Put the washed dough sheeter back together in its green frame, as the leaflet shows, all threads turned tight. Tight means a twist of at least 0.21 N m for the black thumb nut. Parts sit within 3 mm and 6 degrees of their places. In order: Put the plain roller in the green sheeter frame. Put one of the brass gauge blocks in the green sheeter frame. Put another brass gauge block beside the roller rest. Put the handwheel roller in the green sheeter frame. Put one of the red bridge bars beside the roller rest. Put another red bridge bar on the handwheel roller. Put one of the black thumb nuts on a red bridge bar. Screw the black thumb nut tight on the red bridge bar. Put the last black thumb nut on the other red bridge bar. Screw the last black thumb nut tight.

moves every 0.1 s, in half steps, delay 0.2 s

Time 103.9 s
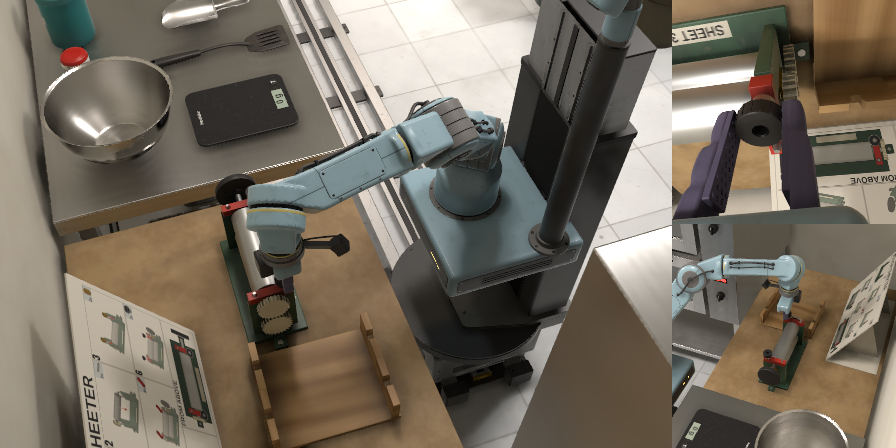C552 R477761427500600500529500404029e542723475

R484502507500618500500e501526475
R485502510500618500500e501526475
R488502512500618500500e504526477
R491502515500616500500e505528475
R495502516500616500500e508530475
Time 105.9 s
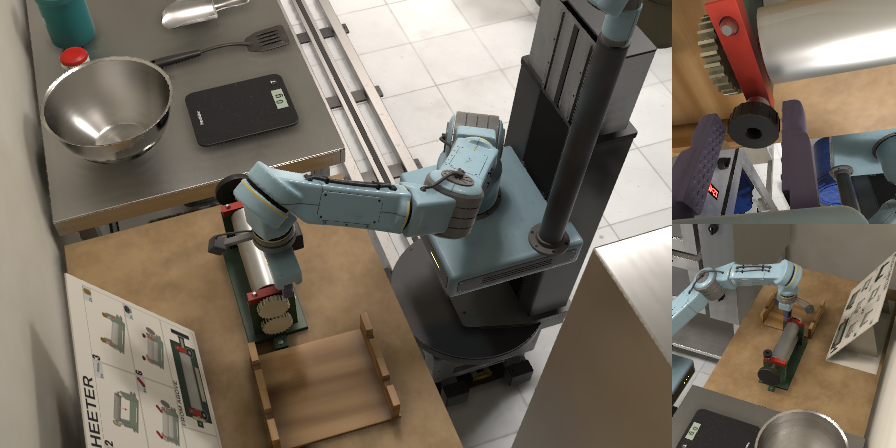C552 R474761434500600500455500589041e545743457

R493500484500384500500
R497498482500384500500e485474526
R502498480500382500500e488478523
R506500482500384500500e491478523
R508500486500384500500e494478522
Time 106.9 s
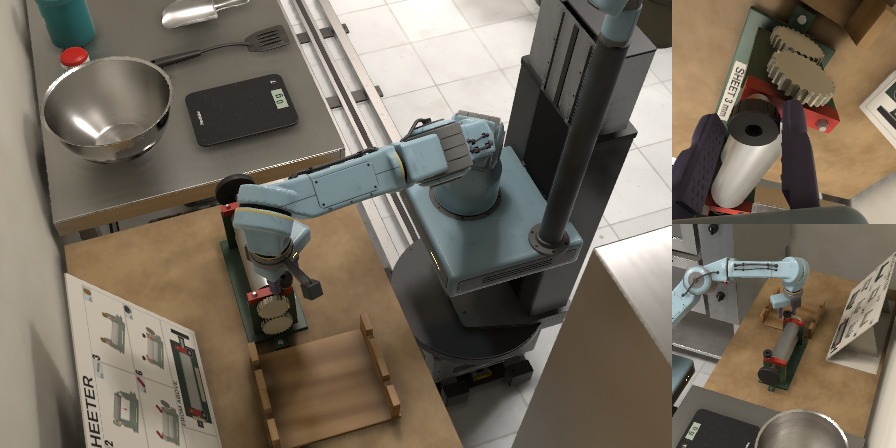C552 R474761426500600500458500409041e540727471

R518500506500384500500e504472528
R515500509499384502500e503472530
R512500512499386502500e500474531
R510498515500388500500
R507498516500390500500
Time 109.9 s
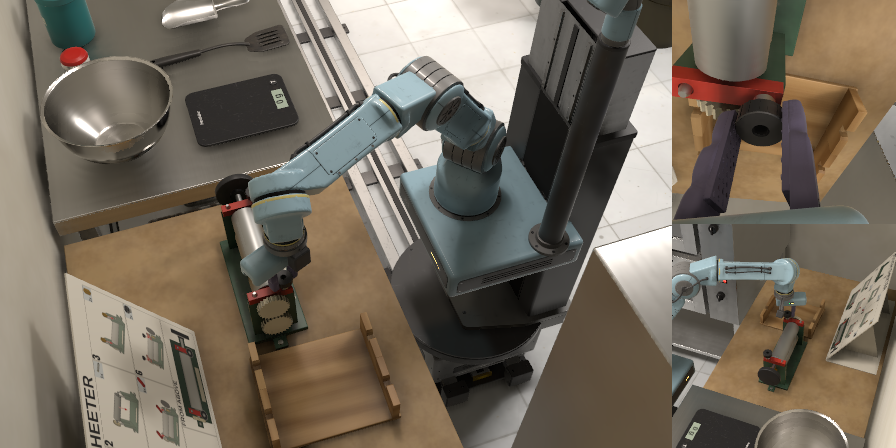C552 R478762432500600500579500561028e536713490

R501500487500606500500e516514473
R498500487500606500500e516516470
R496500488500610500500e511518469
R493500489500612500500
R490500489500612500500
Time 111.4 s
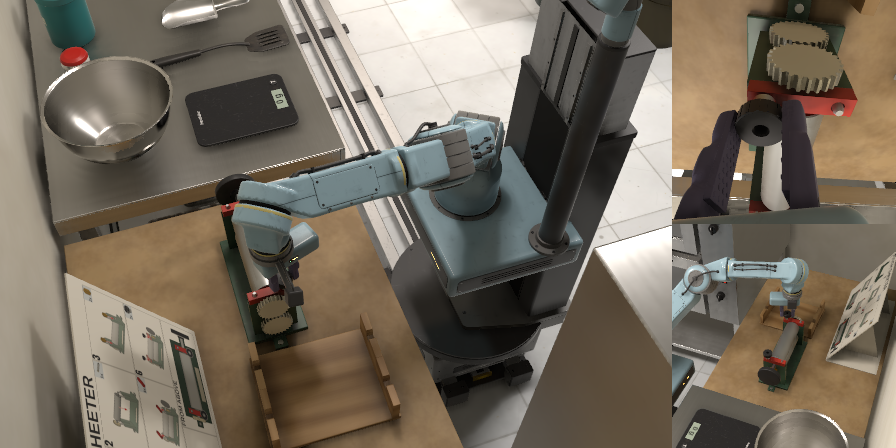C552 R473762428500600500415500447028e541729469

R498502515500618500500e512532472
R502502515500618500500e510534471
R505502515500618500500e511536469
R506502513501616498500e507538472
R510502511501618498500
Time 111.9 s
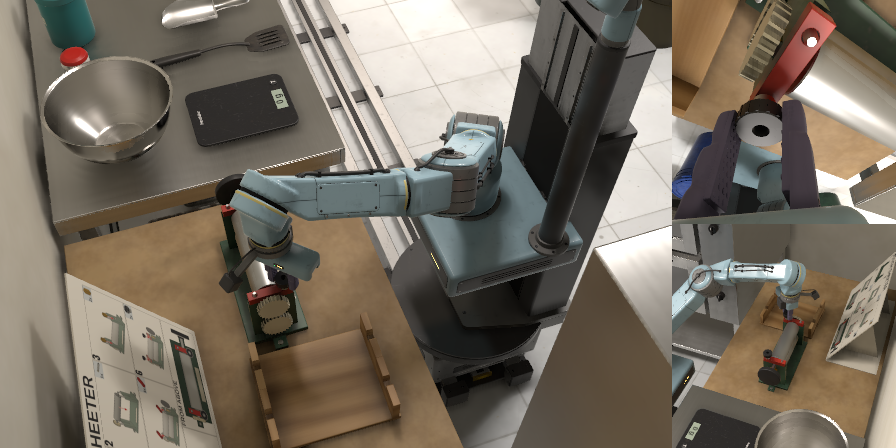C552 R473762432499600499415500553028e544737462

R512502507500618500500
R510502506502602501513
R506502506502558501500
R499502506500504500500e503494502
R493500503500452500500e502472515
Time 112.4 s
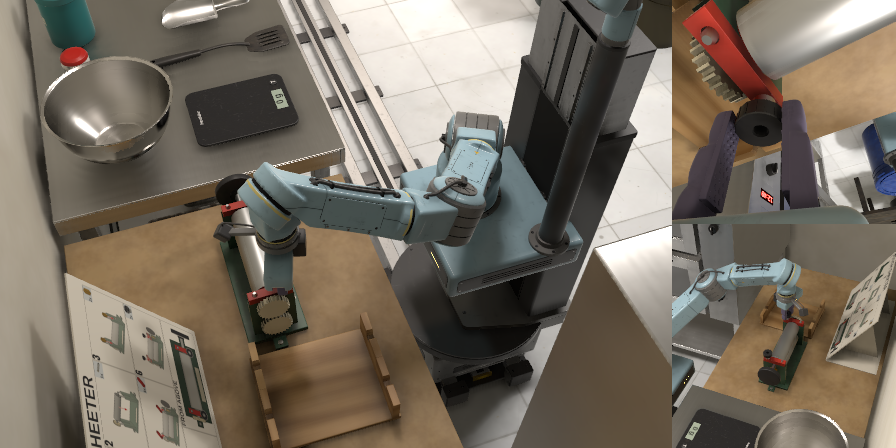C552 R476761434499600500500500600035e546747455

R488500500500416500500
R487500495500396500500
R485498491500386500500
R487498487500384500500
R490500485500386500500
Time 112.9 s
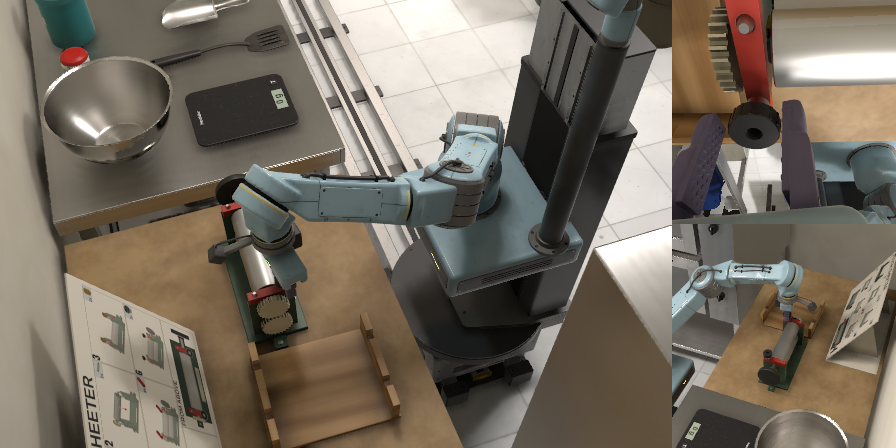C552 R473762433500600500440500580041e546741459

R496500484499384502500e486474524
R499498483499382502500e487478522
R504498481500382500500e487478522
R506498482500384500500e487478522
R511500486500384500500e492480521
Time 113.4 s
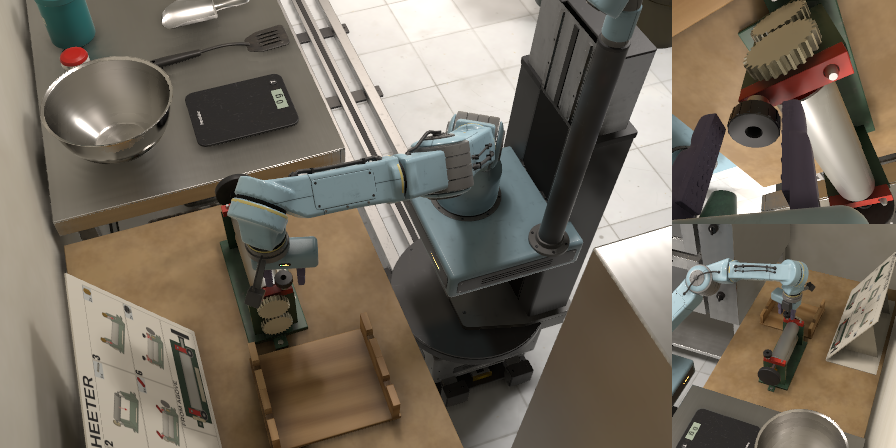C552 R471762429499600500402499481041e542732467

R513500489500384500500e495480520
R515500490500384500500e498478522
R517500494500384500500e500476523
R517500499500384500500e502474524
R519500504500382500500e504474525
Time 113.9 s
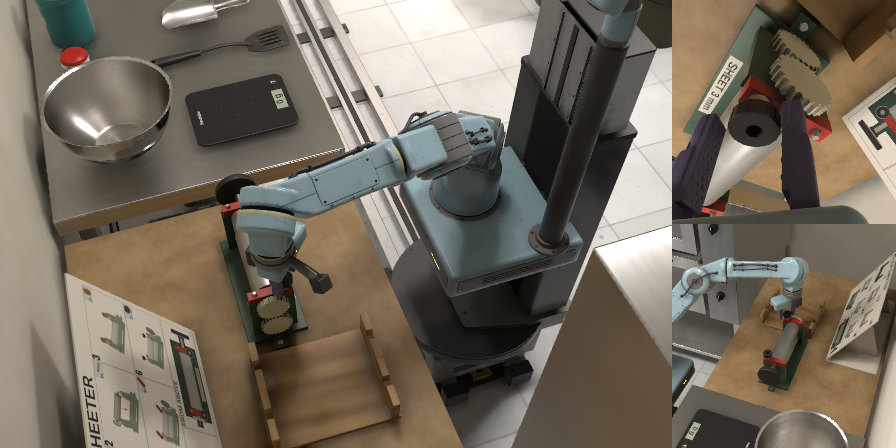C552 R474762426500600499474499403041e540726473

R516500507500384500500
R515498509499388502500
R512498512499390502500
R510500515502390501500
R505500515502390501500
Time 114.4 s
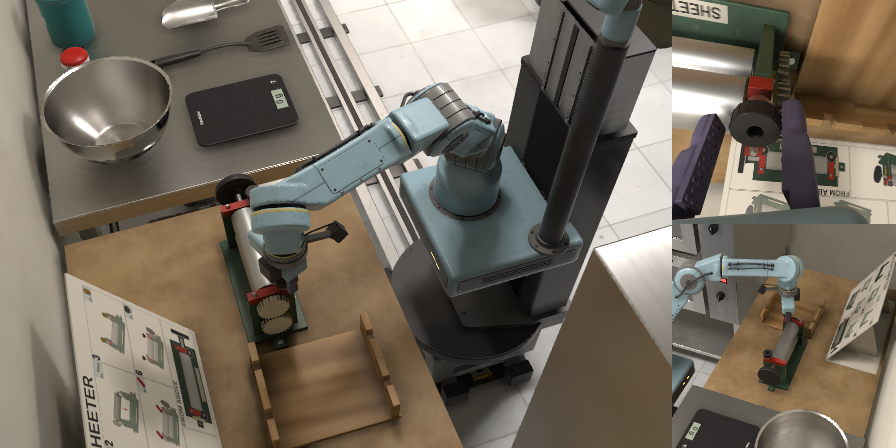C552 R479762427500600499575500434041e540719481

R502498515500392500500
R497500517500394500500e495486525
R495500516500394500500e492488521
R495500513498396499500e487490522
R489498514497396501500e484494523
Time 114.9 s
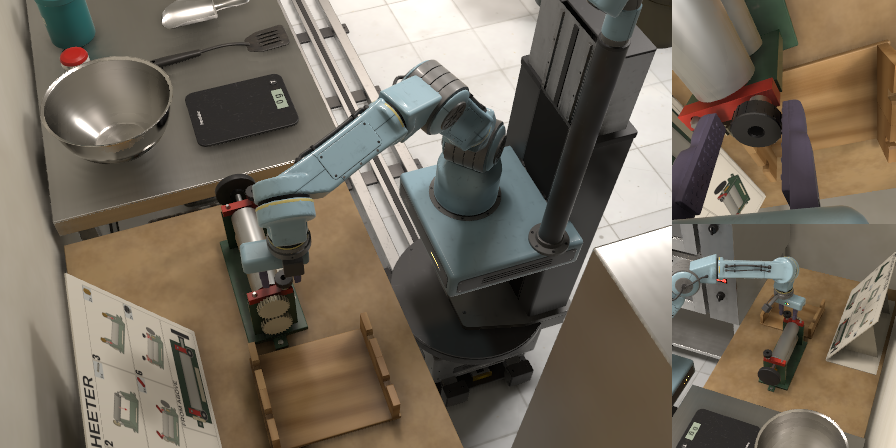C552 R480762431500600501595500531041e538714488

R487500511499398502500
R485500505500398500500
R486500501500398500500
R488500500500426500500
R496500500500468500500
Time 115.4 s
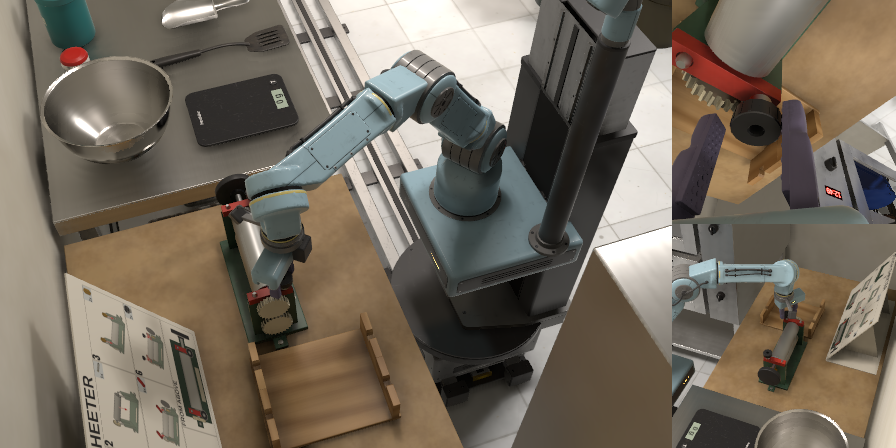C552 R477762434500600500526500597041e533713494

hold
hold
R500500500500502500479
hold
R500500496500506500500
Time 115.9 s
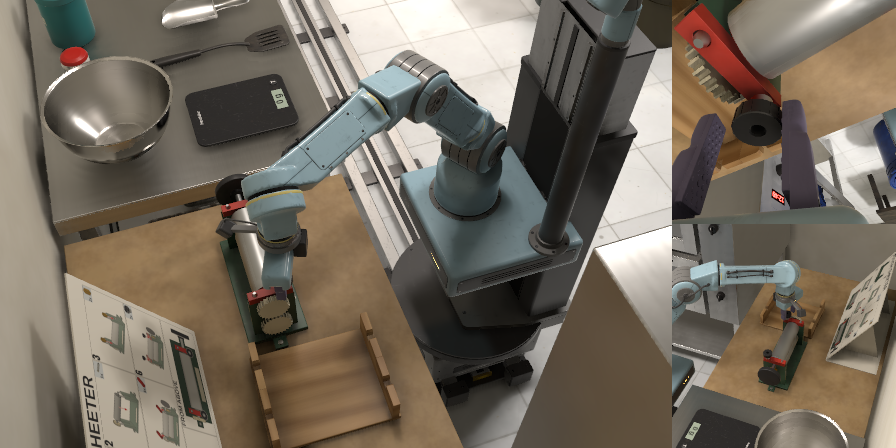C552 R476762434500600500502500600041e530713494

R505500496500538500500
R510500499500574500500
R511500497500594500500
R510500494500602500500
R509500493500604500490e523502481
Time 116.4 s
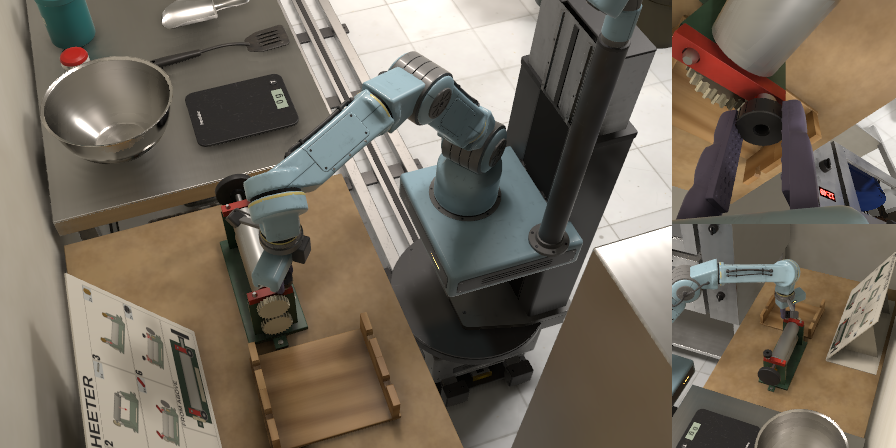C552 R477762433500600500548500588027e533713493

R508500491500604500500e523504477
R506500490500606500500
R504500489500606500500
R501500487500608500500
R498500487500610500500
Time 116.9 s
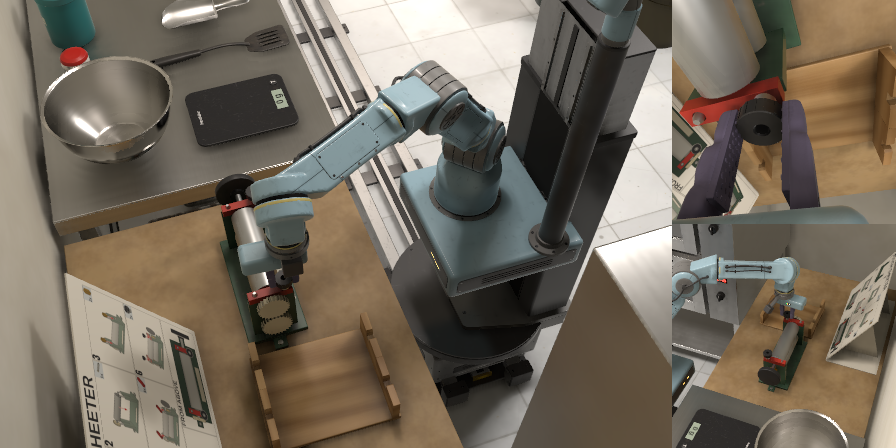C552 R479762431500600500599500517027e537714488

R496500488498610499500
R493500489498610499500e509522468
R492500490498608499500e508522467
R490500494498600499500e504520474
R491500495498576499514e500516481
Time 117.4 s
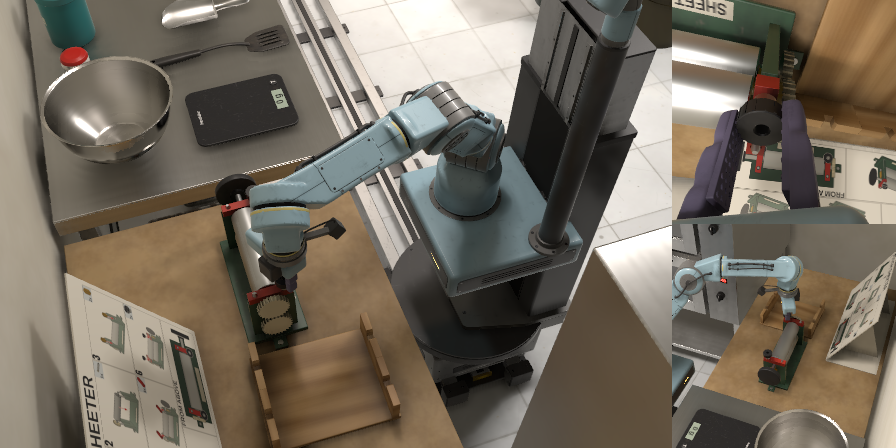C552 R478762427499600500563500422027e540718481

R497500493498538499500e497508489
R500502496500492500500
R507502500500448500500
R511500504500416500500
R514498508500398500500
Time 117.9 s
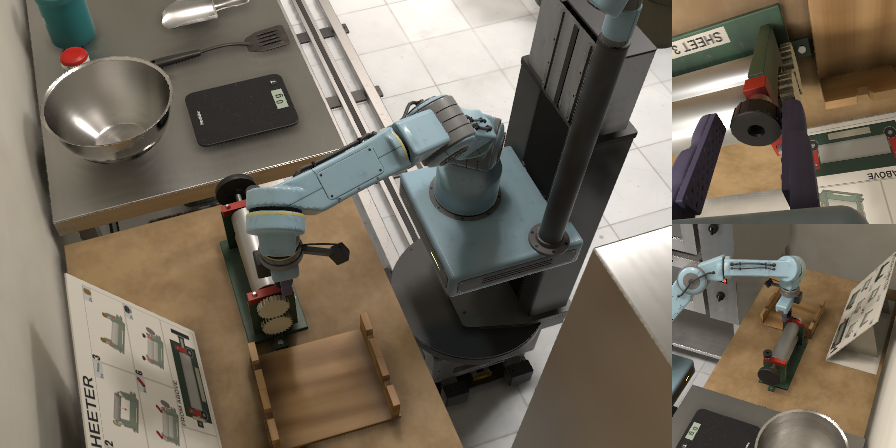C552 R477762426499600500534500406041e540722477

R511500513500392500500
R507500516500390500500
R504500516500390500500e497482528
R502500515500392500500e496484526
R498498515499396502500e492486525
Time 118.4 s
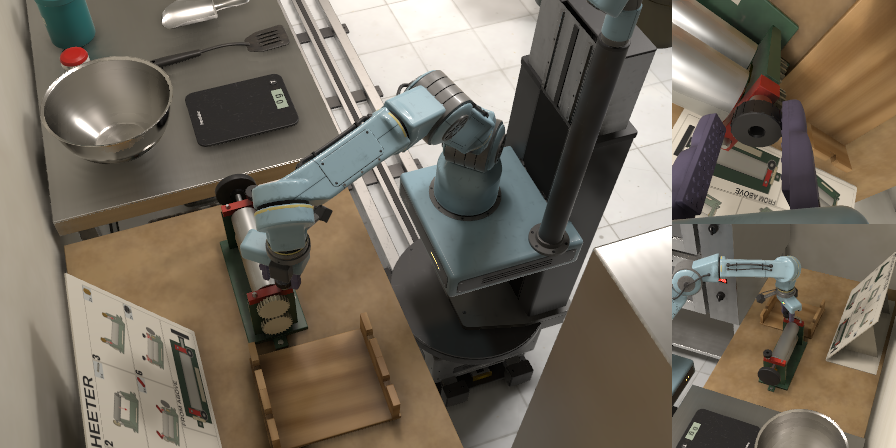C552 R480762429500600500597500476041e539716485

R495498513500404500500
R493500508500424500479
R493500503500460500500
R497500498498504499500
R501500494498550499500
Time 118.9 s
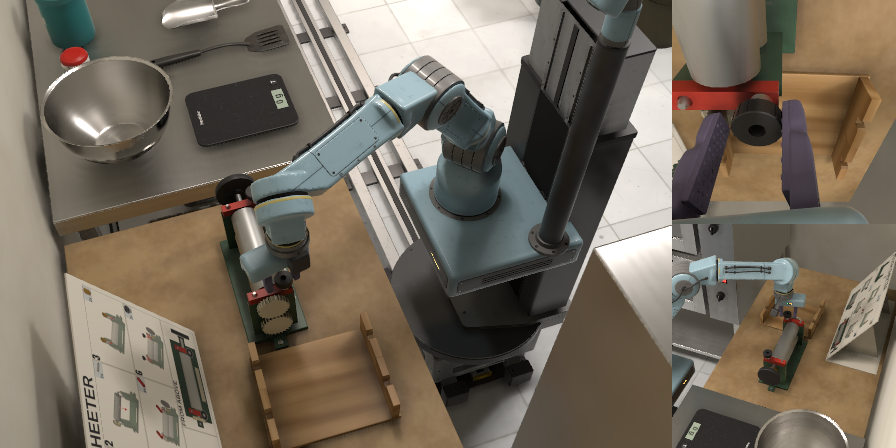C552 R479762432500600500582500557033e536713490

R503500490500584500500
R503500488500600500500
R499500486500608500500e515514471
R497500486500610500500e512518468
R494500487500610500500e508518470
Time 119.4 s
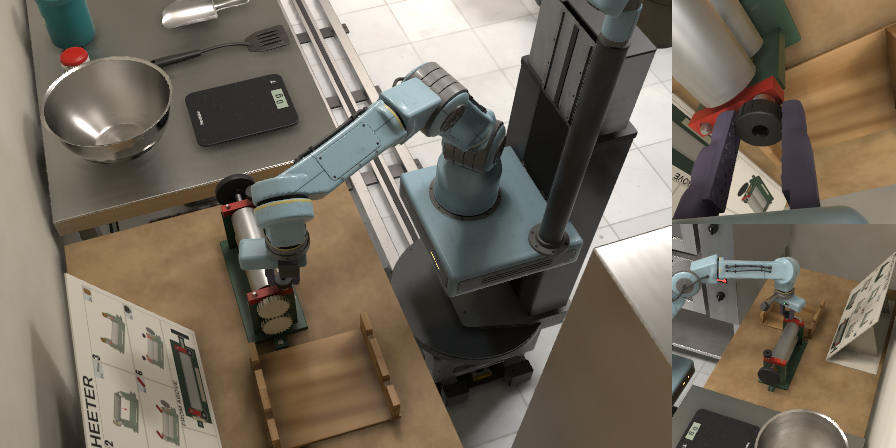C552 R479762430500600500600500497029e537714488

R490500489500610500500e506520471
R489500491500612500500e504522470
R486500492500616500500e501524470
R484500495500616500500e499524471
R484500500498616499500e500524472
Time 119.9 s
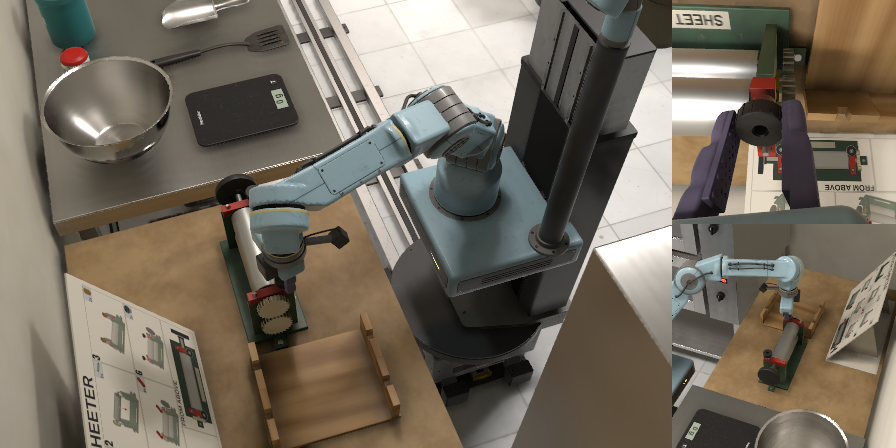C552 R478762427499600500547500412029e540719480

R485500502498616499500e502524473
R485500505500614500500
R486500508500614500500
R488500512500616500500
R490502513500616500500
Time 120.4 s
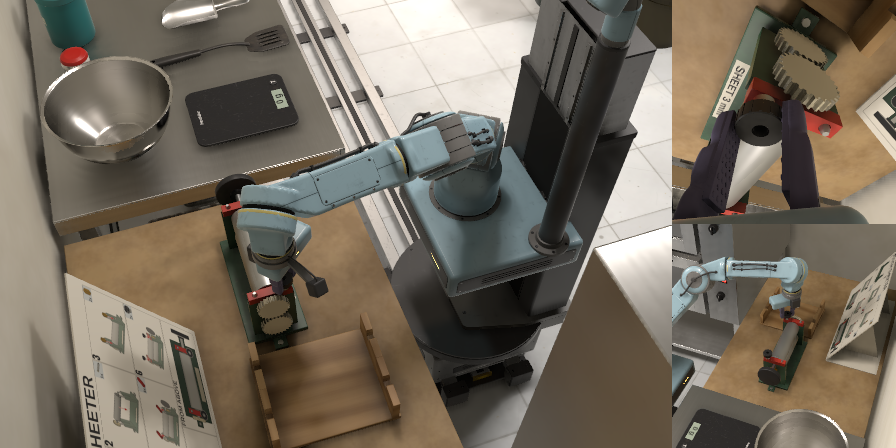C552 R474762427499600500443500418029e541726472

R494502515500616500500e511526474
R495502516500616500500e513528470
R500502516500614500500e515528471
R502502515500612500500e515530471
R506502513500604500500
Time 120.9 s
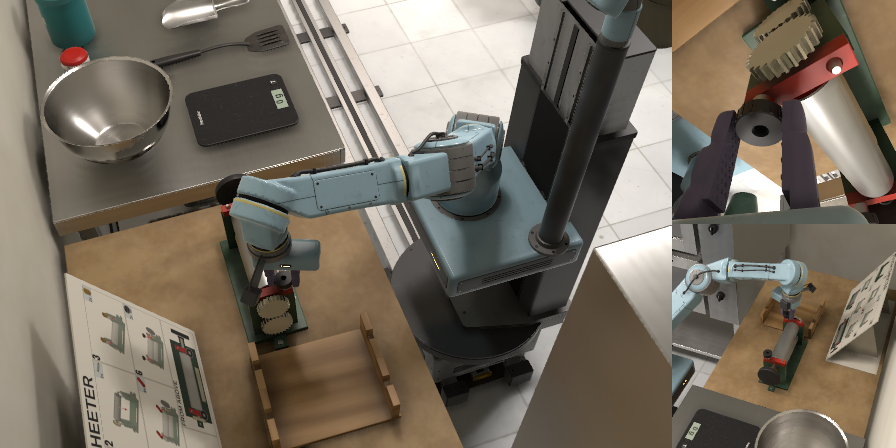C552 R472762430499600500401499513029e543732466

R506502510500590500500
R501502505500550500500
R499502502500518500490
hold
hold
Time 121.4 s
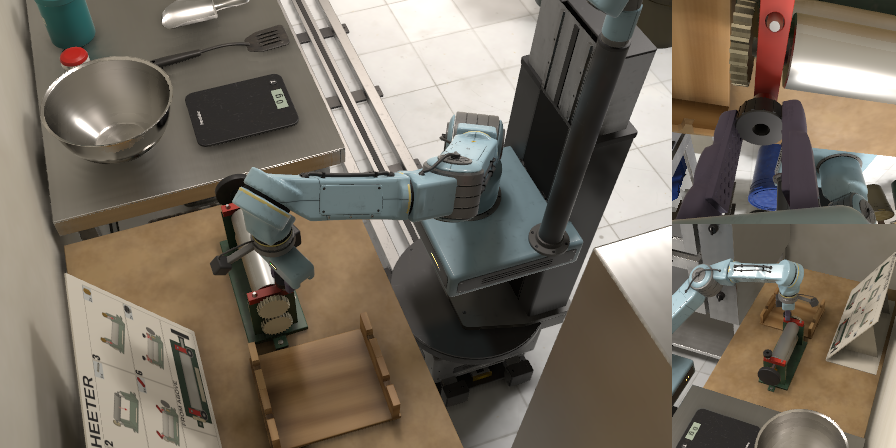C552 R474762432499600500434500575027e546738460

hold
hold
R499502502500522500500
R500502504500538500500
R501502503500530500500
hold
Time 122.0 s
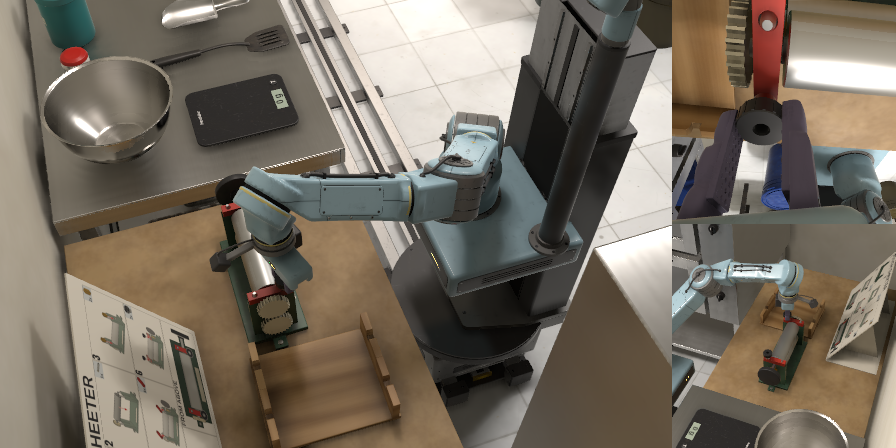C552 R474762433499600499441500581027e546739460

hold
R497502501500504500510
hold
R499500502
hold
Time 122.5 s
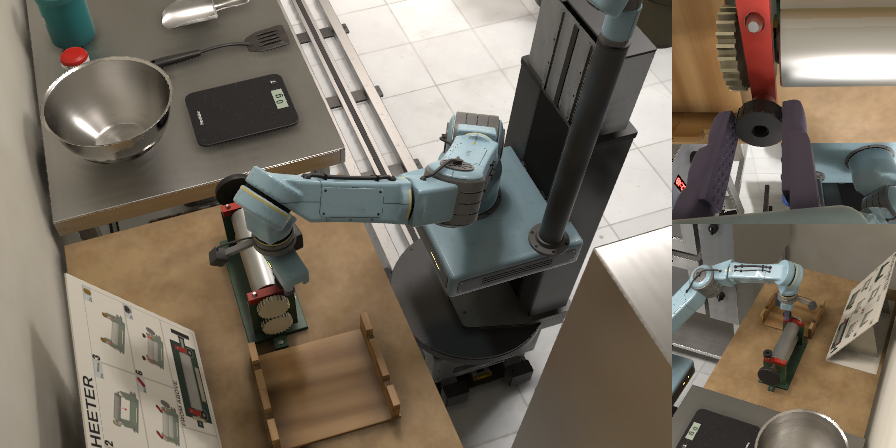C552 R474762433499600500448500586036e546740459

R500496500
R499480502
R500460504500500500535
R509436505
R520422505
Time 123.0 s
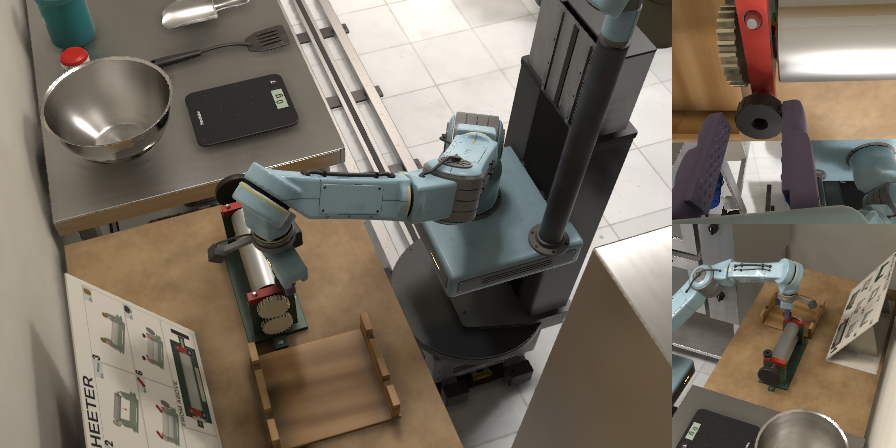C552 R474759433499600500449500586037e545739460

R539416512e509440547
R554424518e533432550
R568434522e553440543
R569448525
R559462521
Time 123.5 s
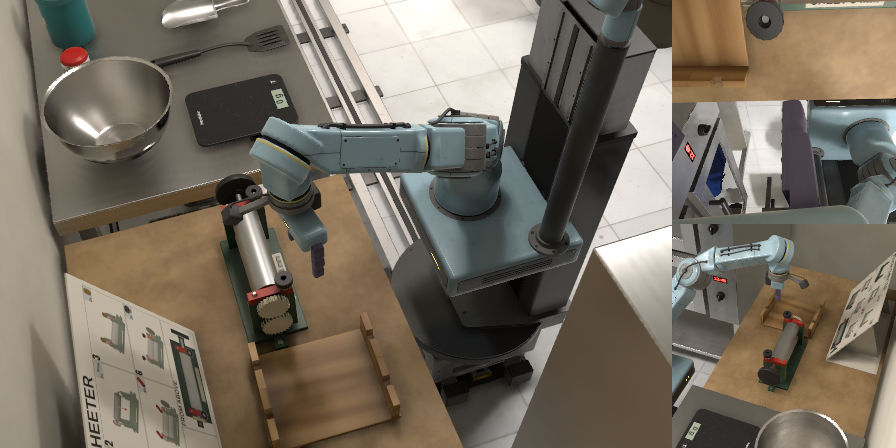C552 R484739437499600499449500586072e547725471

R541474517
R521488508
hold
hold
hold
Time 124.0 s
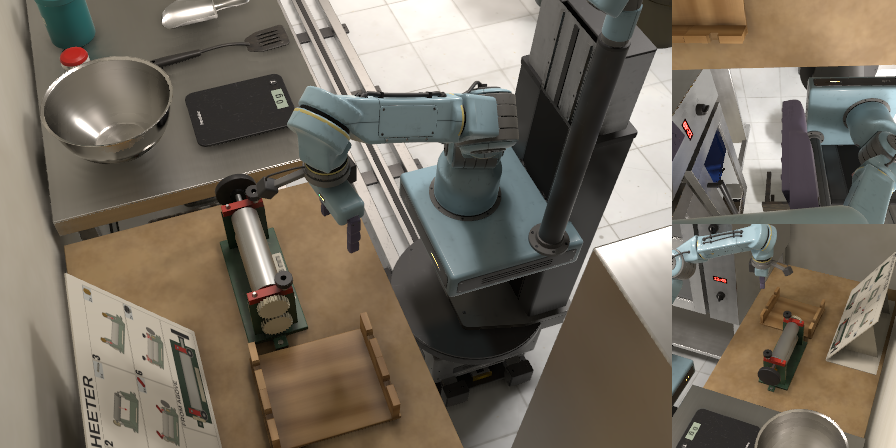C552 R495731441499600499449500586072e559716477

hold
hold
hold
hold
hold
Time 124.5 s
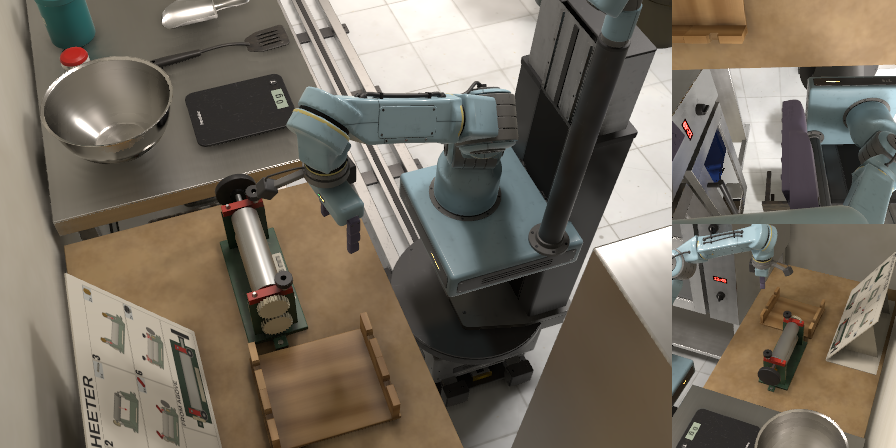C552 R495731441500600499449500586072e559716477

hold
hold
hold
hold
hold
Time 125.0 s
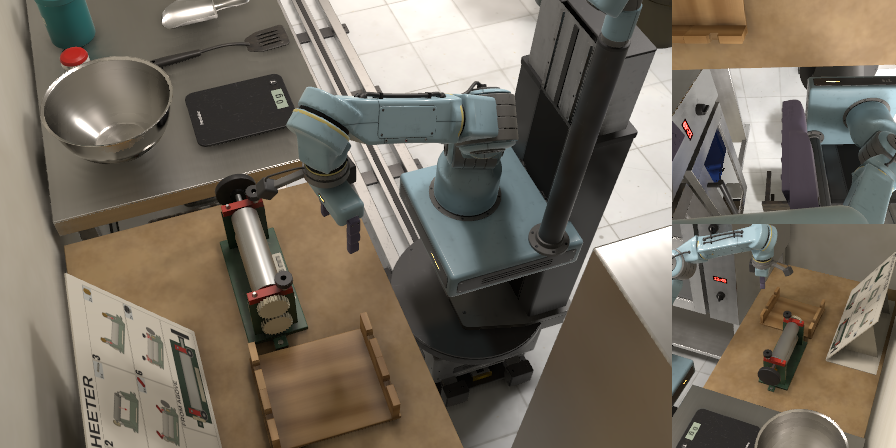C552 R495731441500600499449500586072e559716477

done
